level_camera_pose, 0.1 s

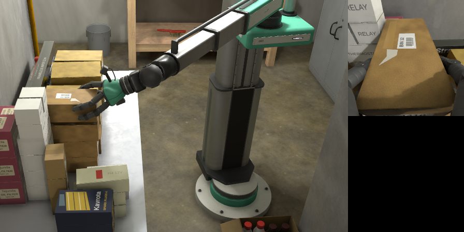R -268 764 1182, -91 40 -10, -11 0 99, 89, tips 18 -52 147, 18 52 147, -18 53 147, -18 -52 147. Camera 1962, 2 56 83, 100 -4 0
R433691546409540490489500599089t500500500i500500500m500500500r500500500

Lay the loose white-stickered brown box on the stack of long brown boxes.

R433692545410542490490500599074t500513500i500478499m500479500r500522499
